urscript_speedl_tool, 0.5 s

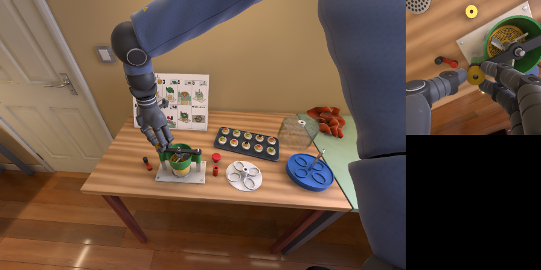R -172 453 448, 0 100 0, 81 0 -58, 18, tips 0 -20 176, 15 20 178, -15 19 178. Base. Camera 619, 0 67 74, 100 0 0

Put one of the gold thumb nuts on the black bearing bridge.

speedl(in_tool([-0.003, 0.007, -0.001, 0.00, 0.00, 0.95]), a=5)
rq_move(251)
set_thumb([0.000, 0.000, 0.000])
set_index([0.000, 0.000, 0.000])
set_middle([0.000, 0.000, 0.000])
set_base([0.000, 0.000, 0.000])
